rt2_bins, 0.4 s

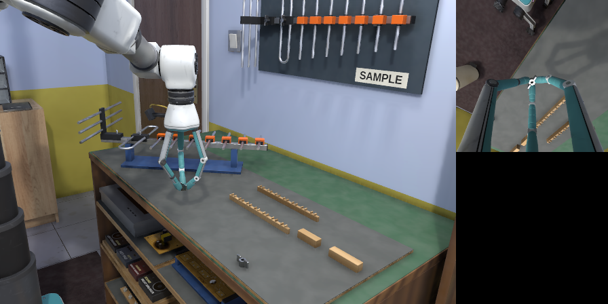R 376 -392 87, 0 0 -100, 100 8 0, 9, tips 0 -12 199, 10 6 199, -8 5 199. Base. Camera -57 -1120 453, 58 75 -32, 79 -61 2

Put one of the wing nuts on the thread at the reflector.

0 132 200 140 129 129 136 255 128 128 128 128 128 128 128 128 128 128 128 128
